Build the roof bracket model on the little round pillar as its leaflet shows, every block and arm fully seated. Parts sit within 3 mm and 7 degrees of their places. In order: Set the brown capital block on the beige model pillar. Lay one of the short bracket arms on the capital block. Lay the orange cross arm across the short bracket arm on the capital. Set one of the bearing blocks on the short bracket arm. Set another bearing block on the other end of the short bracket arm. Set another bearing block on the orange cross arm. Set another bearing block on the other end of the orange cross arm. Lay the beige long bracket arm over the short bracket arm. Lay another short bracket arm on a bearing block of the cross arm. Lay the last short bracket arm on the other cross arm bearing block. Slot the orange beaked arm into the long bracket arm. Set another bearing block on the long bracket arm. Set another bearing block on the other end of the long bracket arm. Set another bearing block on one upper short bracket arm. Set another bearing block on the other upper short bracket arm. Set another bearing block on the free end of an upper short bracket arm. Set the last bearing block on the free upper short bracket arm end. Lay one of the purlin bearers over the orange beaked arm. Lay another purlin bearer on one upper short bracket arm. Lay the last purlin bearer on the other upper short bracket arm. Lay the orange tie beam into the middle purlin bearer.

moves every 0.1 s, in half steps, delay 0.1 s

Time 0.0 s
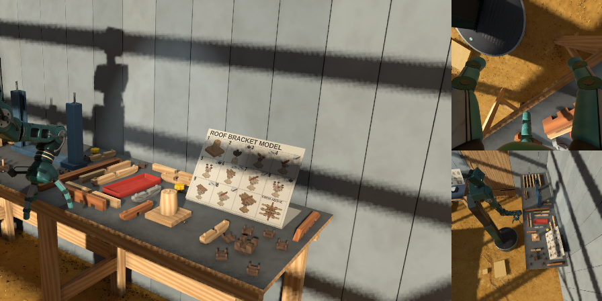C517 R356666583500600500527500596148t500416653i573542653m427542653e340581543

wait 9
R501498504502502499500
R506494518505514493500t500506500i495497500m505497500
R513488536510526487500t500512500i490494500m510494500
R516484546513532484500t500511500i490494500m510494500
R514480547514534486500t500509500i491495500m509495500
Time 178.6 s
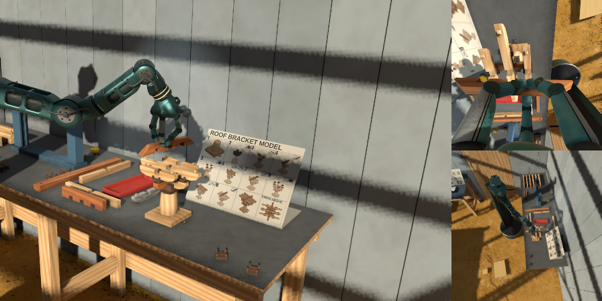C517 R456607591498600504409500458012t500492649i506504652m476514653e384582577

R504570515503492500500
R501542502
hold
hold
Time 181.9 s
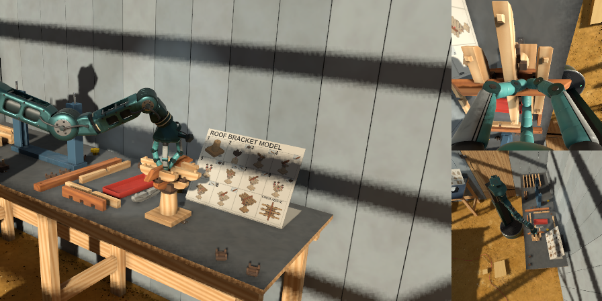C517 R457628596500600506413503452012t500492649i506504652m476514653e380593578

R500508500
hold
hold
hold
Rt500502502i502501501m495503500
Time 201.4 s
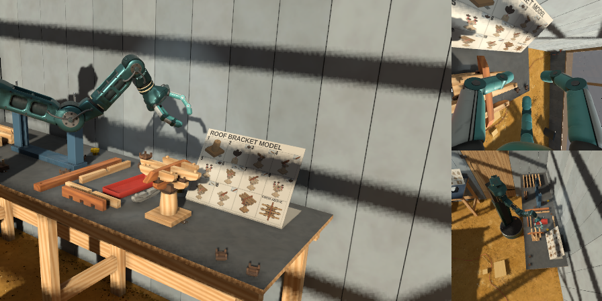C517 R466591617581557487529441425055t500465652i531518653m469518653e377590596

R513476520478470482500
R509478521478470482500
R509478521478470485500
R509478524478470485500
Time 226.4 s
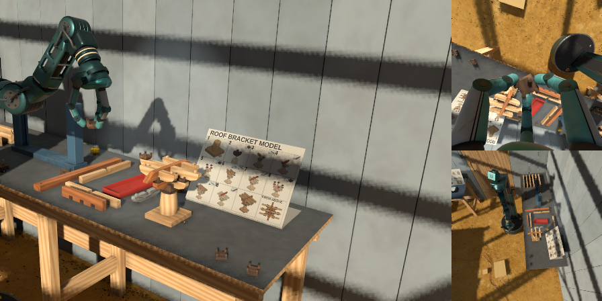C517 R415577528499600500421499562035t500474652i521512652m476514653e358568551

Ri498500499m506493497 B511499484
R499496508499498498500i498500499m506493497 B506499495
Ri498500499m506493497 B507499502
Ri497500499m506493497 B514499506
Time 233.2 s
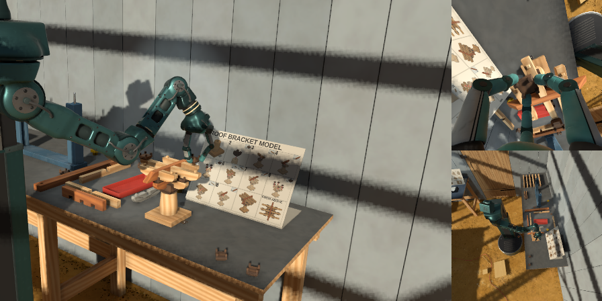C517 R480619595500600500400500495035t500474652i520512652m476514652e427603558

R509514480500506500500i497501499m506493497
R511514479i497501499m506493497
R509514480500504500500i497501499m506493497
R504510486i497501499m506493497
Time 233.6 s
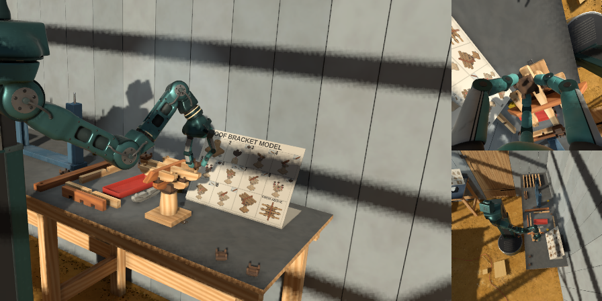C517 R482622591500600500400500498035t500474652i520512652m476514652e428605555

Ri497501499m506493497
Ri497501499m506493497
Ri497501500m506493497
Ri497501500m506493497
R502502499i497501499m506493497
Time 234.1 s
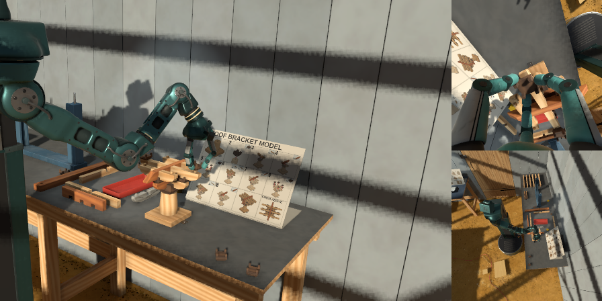C517 R482623590500600499400500499035t500474652i520512652m476514652e428607554

R502504499i497501499m506493497
R502506499i497501499m506493497
R500504500i497501499m506493497
R500504500i497501499m506493497
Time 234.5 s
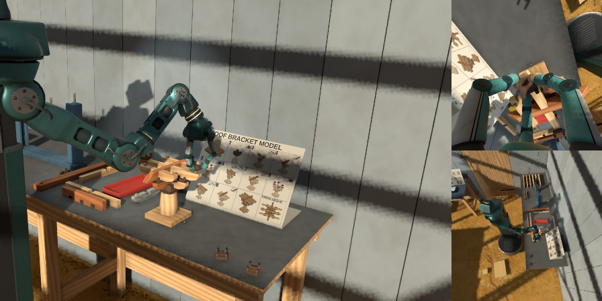C517 R482624590500600499400500499035t500474652i520512652m476514652e428607554

R500506500i497501499m506493497
R500506500i497501500m506493497
R500506500i497501500m506493497
R500506500502502499500i497501500m506493497
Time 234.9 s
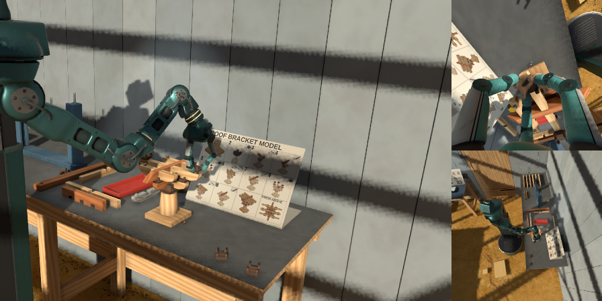C517 R482625590500600499400500499035t500474652i520512652m476514652e427608554

Ri497501499m506493497
R499504498500500500500i497501499m506493497
R499504498i497501499m506493497
Ri497501499m506493497
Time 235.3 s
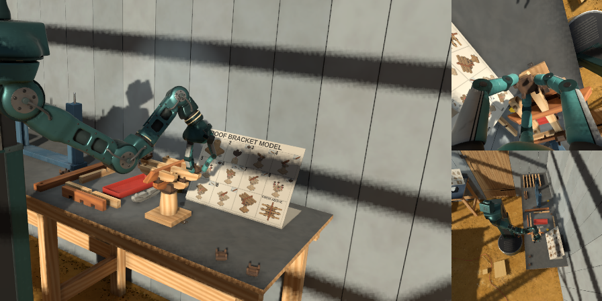C517 R482626590500600500400500500035t500474652i520512652m476514652e427608553

Ri497501499m506493497
Ri497501499m506493497
Ri497501499m506493497
Rt500505499i498501500m505494498
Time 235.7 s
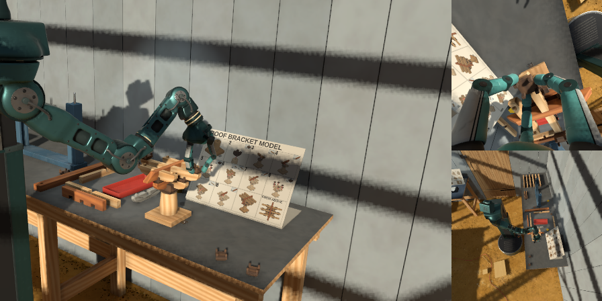C517 R482626590500600500400500500034t500474652i520512652m476514652e427608553

Rt500502499i499500500m502498499
Rt500499500i501500500m499500500
Rm499501500
Rt500498500i502501500m499501500
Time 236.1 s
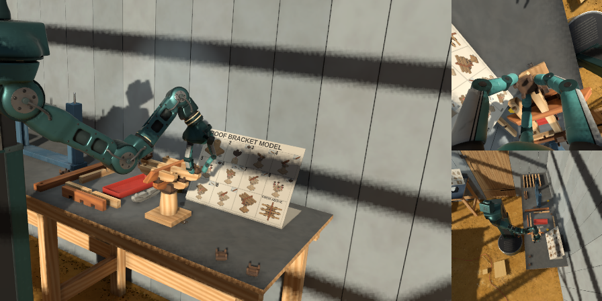C517 R482626590500600500400500500037t500473653i521512652m475514653e427608553

Rt500498500i503502500m498501500
Rt500495500i506503500m496502500
Rt500495500i506503501m496502500
Rm498501500
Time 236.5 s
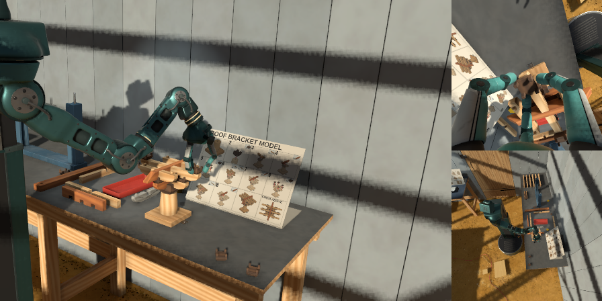C517 R482626590500600500400500500045t500469653i525514652m472516653e427608553

hold
R500498500i502501500
R500480500
R500460500
R500446500
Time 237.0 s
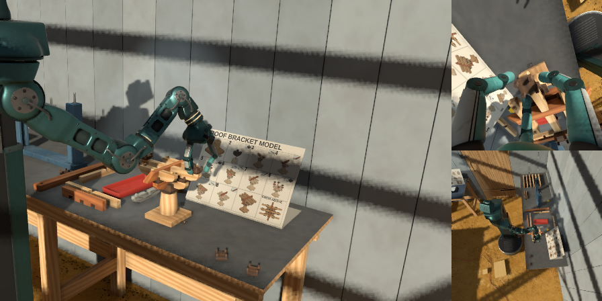C517 R482625590500600500400500500050t500467653i528516653m471517653e427608554

R500446500
R500464500
hold
hold
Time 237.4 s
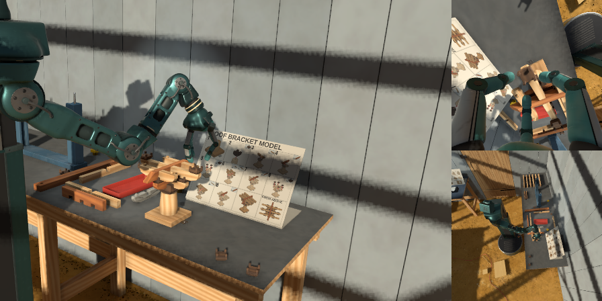C517 R482615590500600500400500500050t500467653i529517653m471517653e430602556

hold
R518500465500506500500t500498500i502501500m498501500
R536498433500510500500
R550500409500514500500
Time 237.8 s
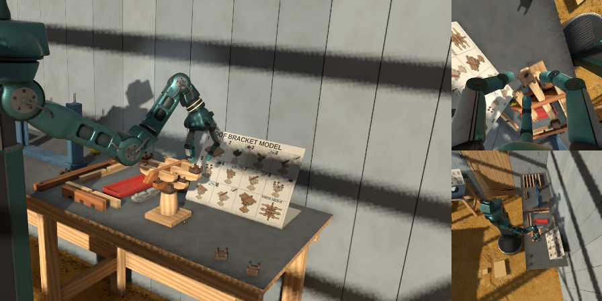C517 R484615586500600500400500502052t500466653i530517653m470517653e431602555

R552500405500514500500
R551502401500516500500
R551502401500516500500
R553508402500516500500
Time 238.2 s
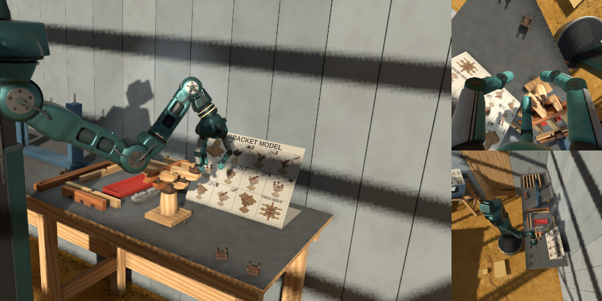C517 R495615566500600500401500513054t500465653i531518653m469518653e437604545

R552520405500516500500
R547538412500516500500
R542556421500516500500
R533578438499516498500
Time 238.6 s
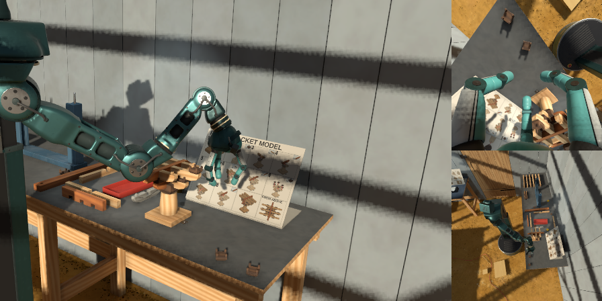C517 R505620547499600500403499524054t500465653i531518653m469518653e442606533

R522594457499514498500
R513606477499514498500
R505610491500516500500
R500608497500516500500
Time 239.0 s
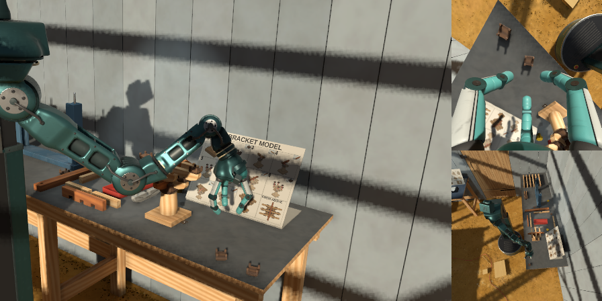C517 R509640539499600500406499534054t500465653i531518653m469518653e439613527

R499606498499514498500
R500592500500510497500
R500574500500506497500
R500542500
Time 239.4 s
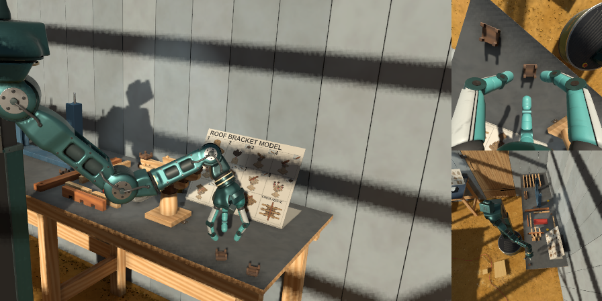C517 R509660539500600500409500542054t500465653i531518653m469518653e434619525

R498514501500502500500
hold
R500498500
R500502500
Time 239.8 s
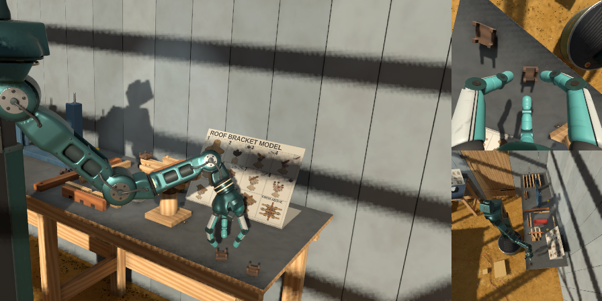C517 R509664539500600500410500543054t500465653i531518653m469518653e433620525

R494516499
R488532497500502500500
R486542498
R492542499
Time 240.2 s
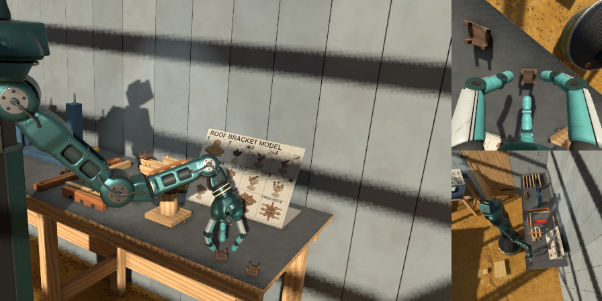C517 R508668539500600500410500544054t500465653i531518653m469518653e431621525

R494538499
R499532498
R500518500
R500506500
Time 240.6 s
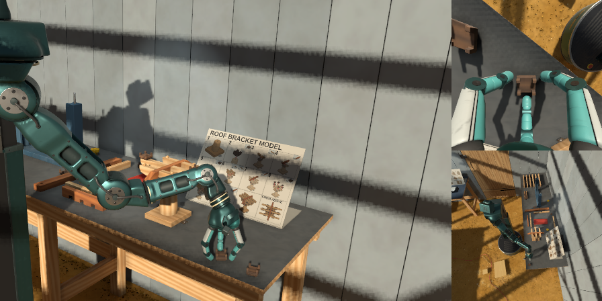C517 R507675539500600500410500544054t500465653i531518653m469518653e429623524

hold
R500500500
Rt500504500i497498500m503498500
Rt500506500i495497500m505497500
Rt500506500
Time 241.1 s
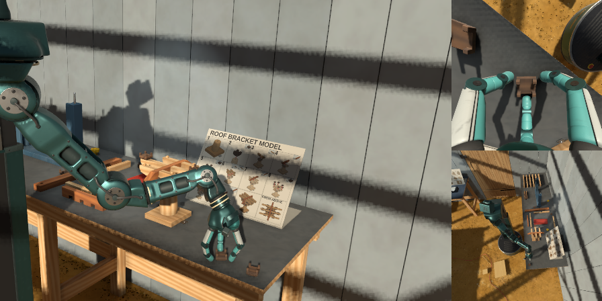C517 R507676539500600500410500544051t500467653i529517653m470517653e429623524

Rt500506500i495497500m505497500
Rt500506500i495497500m505497500
Rt500506500i495497500m505497500
Rt500501500i499500500m505497500
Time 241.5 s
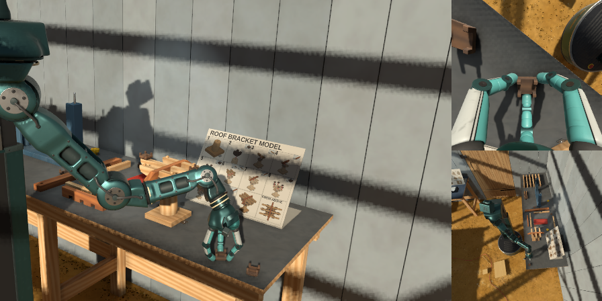C517 R507676539500600500410500544038t500473653i525514653m476514653e429623524

Rt500500499i500500499m505497500
Rt500506498i494496498m504498498
Rt500508498i491495497m504498498
Rt500507498i492495497m501499498
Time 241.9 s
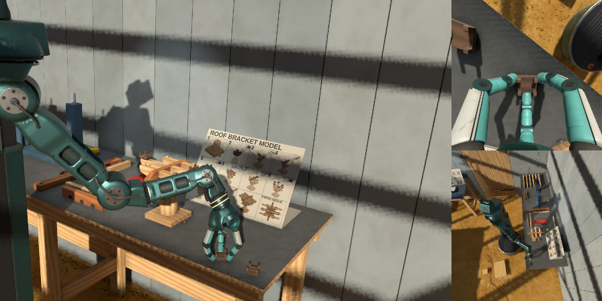C517 R507676539500600500410500544035t500474653i525514653m480511652e429623524

Ri493496498
hold
Ri494495498
R500496500
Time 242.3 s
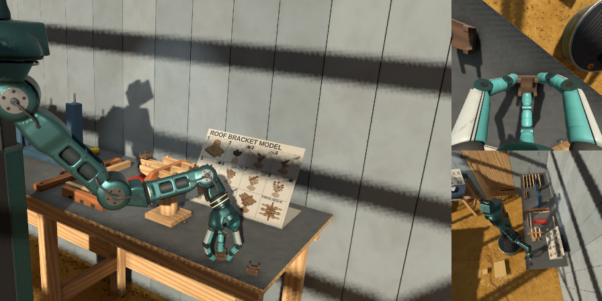C517 R507676539500600500410500544034t500475653i525514653m480512652e429623524

R500474500i493495497m502499500
R500448500i493494497
R500432500i493494497
R500436500i493494497
